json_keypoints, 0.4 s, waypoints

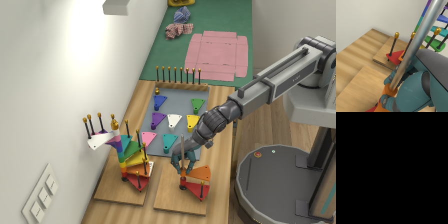R 497 602 944, -7 37 -93, 99 14 -1, 15, tips 15 30 122, 23 59 122, 7 62 123, -8 29 64, -17 31 56. Base. Camera 290 1380 1966, 23 -71 -67, -96 -27 -4
{"arm": {"points": [505.1, 558.2, 1055.6, 479.9, 599.5, 944.4, 514.5, 604.5, 943.9], "thumb": [14.9, 30.5, 122.1], "index": [23.4, 59.2, 122.1], "middle": [6.7, 61.7, 122.8], "ring": [-7.6, 28.8, 64.0], "little": [-16.9, 31.3, 56.3]}, "base": [0.0, 0.0, 0.000]}

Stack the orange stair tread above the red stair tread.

{"arm": {"points": [505.3, 558.2, 1025.8, 487.1, 600.4, 914.4, 507.7, 603.4, 914.1], "thumb": [16.3, 47.6, 116.0], "index": [23.1, 53.2, 121.0], "middle": [6.0, 50.8, 118.0], "ring": [-7.8, 28.8, 63.1], "little": [-16.8, 31.4, 56.6]}, "base": [0.1, -0.2, 0.000]}
